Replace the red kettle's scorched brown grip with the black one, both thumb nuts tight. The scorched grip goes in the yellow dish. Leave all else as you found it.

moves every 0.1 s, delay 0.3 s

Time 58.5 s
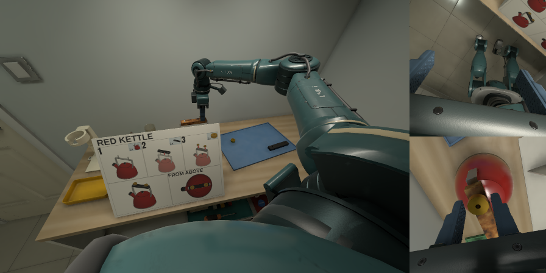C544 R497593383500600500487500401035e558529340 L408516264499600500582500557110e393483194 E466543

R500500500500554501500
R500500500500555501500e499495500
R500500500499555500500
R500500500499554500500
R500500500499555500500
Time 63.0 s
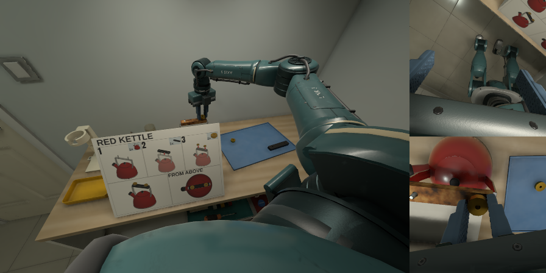C544 R497593383500600499584500554026e558530340 L408516264499600500582500557110e393483194 E466543

R500500500500503500509
R500500500500509500500
R500500500500527500500
R500500500500545500500
R500500500500553500500
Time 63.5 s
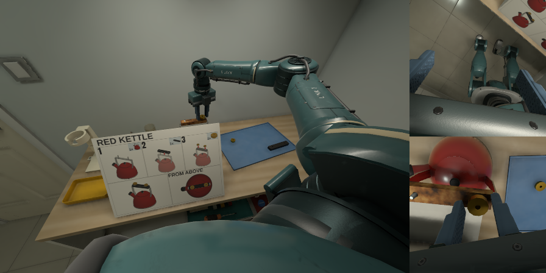C544 R497593383500600499587500549036e558530340 L408516264499600500582500557110e393483194 E466543

R500500500500554500500
R500500500500554501500
R500500500499555501500e500496500
R500500500499555500500
R499500500500554500500
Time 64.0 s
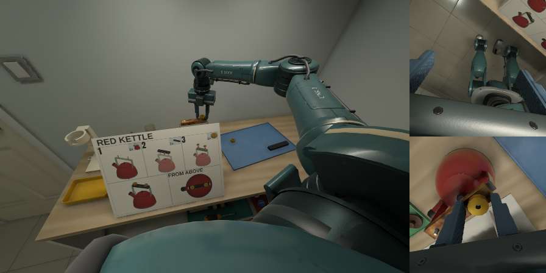C544 R497593383500600500590500457035e559530340 L408516264499600500582500557110e393483194 E466543

R500501500500554500500
R501500501500554500500
R501500500500555500500
R500500500500555500500e499497500
R500500500499554500500
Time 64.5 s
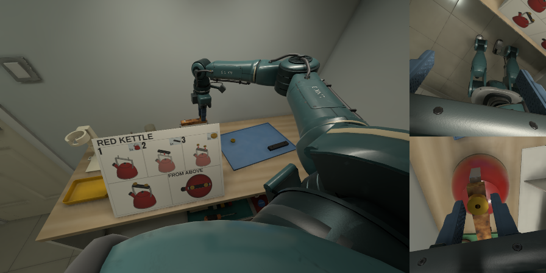C544 R497593383500600500508500400035e558529340 L408517264499600500582500557110e393483194 E466543

R500499500499554500500
R500500500500555500500e498495500
R500500500500554500500
R499500500500554500500
R500500500500554500500
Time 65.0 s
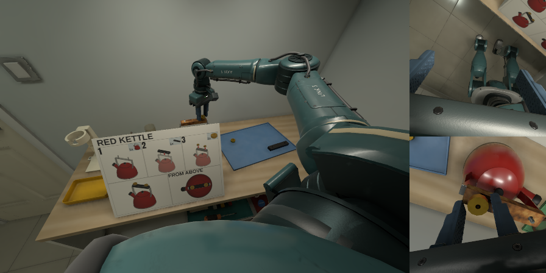C544 R497593383500600500418500443035e558528340 L408516264499600500582500557110e393483194 E466543

R500500500500555500500
R500500500500554500500
R500500500500554500500e498496500
R500500500499554500500
R500500500499554501500
